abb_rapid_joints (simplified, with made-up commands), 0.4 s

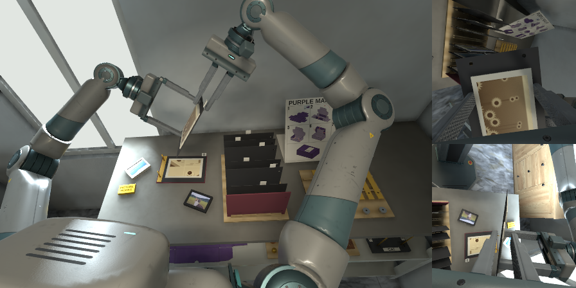R joints 106 43 -67 94 128 -94 -100, 546 -144 507, -9 57 -82, 28 80 53, 26. L joints 85 21 -59 85 121 -75 -101, 597 -89 418, -25 -80 -54, 34 -60 72, 114. Torso joints 732. Base. Camera 19 -142 907, 67 -3 -74, -12 -99 -6
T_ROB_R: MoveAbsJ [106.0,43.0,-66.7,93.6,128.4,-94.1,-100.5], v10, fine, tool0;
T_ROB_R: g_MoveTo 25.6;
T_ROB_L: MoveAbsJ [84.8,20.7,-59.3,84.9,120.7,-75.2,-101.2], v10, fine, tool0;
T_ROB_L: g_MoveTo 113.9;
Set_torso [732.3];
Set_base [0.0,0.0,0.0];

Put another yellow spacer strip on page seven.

T_ROB_R: MoveAbsJ [110.5,55.1,-72.6,96.3,124.3,-93.3,-74.5], v300, fine, tool0;
T_ROB_L: MoveAbsJ [88.4,23.7,-73.6,88.6,106.8,-72.6,-76.3], v300, fine, tool0;
T_ROB_L: g_MoveTo 100.9;
Set_torso [731.0];
Set_base [-0.1,-0.1,0.0];
